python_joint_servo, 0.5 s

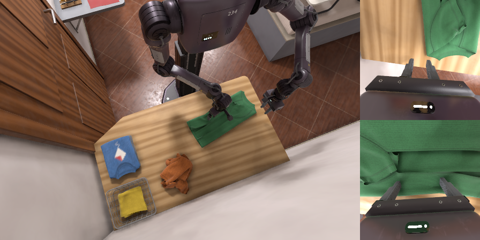R joints -4 0 -46 85 19 -81 9, 320 26 17, 0 0 -100, 31 -95 0, 105. L joints 9 54 -29 102 -66 -34 12, 412 275 111, 17 -14 -98, -99 -2 -17, 33. Torso joints 881. Base. Camera 579 -315 1159, -24 10 -96, 33 94 1
right.servo_j([-0.075, 0.008, -0.807, 1.477, 0.331, -1.408, 0.161])
right.gripper.move(0.105)
left.servo_j([0.150, 0.948, -0.507, 1.781, -1.147, -0.585, 0.216])
left.gripper.move(0.033)
torso.move(0.881)
base.move(0.000, 0.000, 0.000)

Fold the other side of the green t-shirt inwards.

right.servo_j([-0.077, 0.035, -0.717, 1.499, 0.158, -1.413, -0.025])
